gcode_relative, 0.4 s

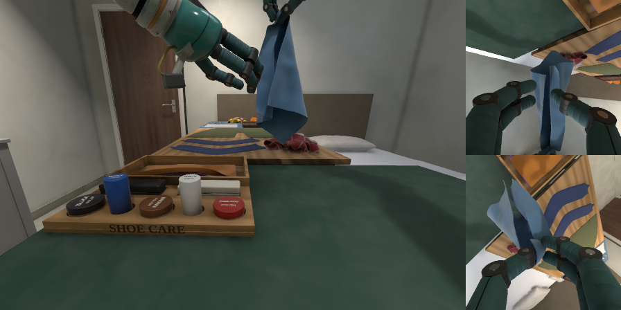R 639 -99 1181, 48 15 -87, 51 76 41, 0, tips 0 -8 145, 12 5 145, -12 6 145. L 536 -21 1031, 58 -68 -45, 76 65 -1, 18, tips 0 18 144, 12 -17 146, -12 -18 146. Base. Head 0 15. Camera 193 0 986, 97 0 -26, 0 -100 0

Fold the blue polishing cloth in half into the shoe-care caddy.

T2 G91 G1 X14.9 Y-23.6 Z-4.3 A-0.8 B-0.8 C-3.4 S20.8
T2 M100 (thumb) 0.0 6.2 2.9
T2 M100 (index) 0.0 -5.2 2.4
T2 M100 (middle) 0.0 -5.0 2.1
